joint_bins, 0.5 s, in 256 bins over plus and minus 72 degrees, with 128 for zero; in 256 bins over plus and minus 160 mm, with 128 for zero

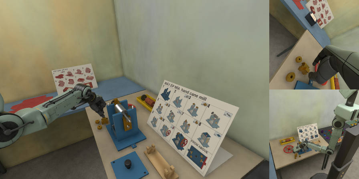R joints -33 -5 97 11 -52 -48, 464 283 81, 33 -12 -94, 33 94 0, 15, tips 19 33 148, 20 80 150, 8 53 89, -13 48 80. Torso joints 825. Base. Camera 261 -510 553, 47 79 -38, 83 -54 -10

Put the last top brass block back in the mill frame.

128 129 117 129 138 127 31 128 128 128 128 128 128 128 128 128 128 128 128 128 128 128 128
